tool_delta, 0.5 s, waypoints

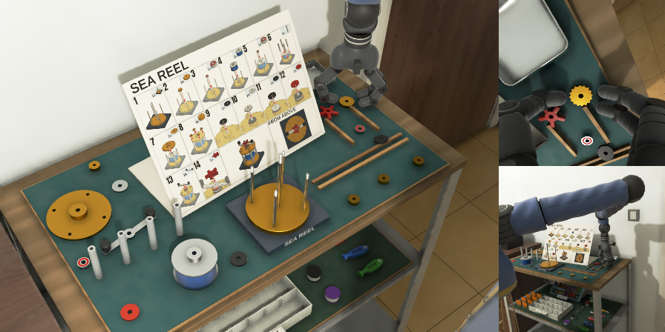R 249 1023 1209, 0 100 0, 100 0 2, 48, tips 0 -36 159, 15 35 160, -15 35 160. Base. Camera 1039, 1 72 69, 100 -1 0

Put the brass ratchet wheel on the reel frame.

R500500500500500500485t500509500i500492500m500492500 B500500500
